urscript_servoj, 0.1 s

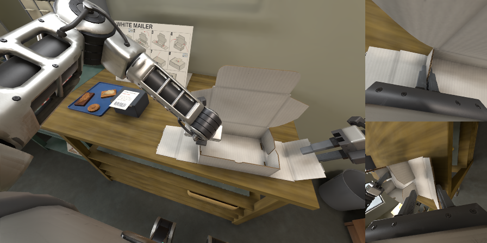R joints 86 66 -107 83 -46 67 -6, 436 -295 59, -7 64 -77, 8 -76 -64, 50. L joints 99 13 -126 111 -126 66 117, 439 44 28, 50 4 -86, 8 -100 0, 2. Torso joints 383. Base. Head 17 48. Camera 114 23 454, 64 19 -74, 29 -96 0
servoj([1.4970, 1.1517, -1.8655, 1.4433, -0.8049, 1.1767, -0.0984]) # right
rq_move(140) # right
servoj([1.7289, 0.2293, -2.1919, 1.9368, -2.2057, 1.1456, 2.0421]) # left
rq_move(250) # left
set_torso([0.383])
set_base([0.000, 0.000, 0.0000])
set_head([0.2951, 0.8383])

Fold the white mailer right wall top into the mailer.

servoj([1.4885, 1.1415, -1.8661, 1.4408, -0.8048, 1.1701, -0.1012]) # right
servoj([1.7051, 0.2174, -2.2078, 1.9261, -2.2413, 1.1434, 2.0653]) # left
rq_move(255) # left
set_torso([0.382])
set_base([0.000, 0.000, -0.0001])
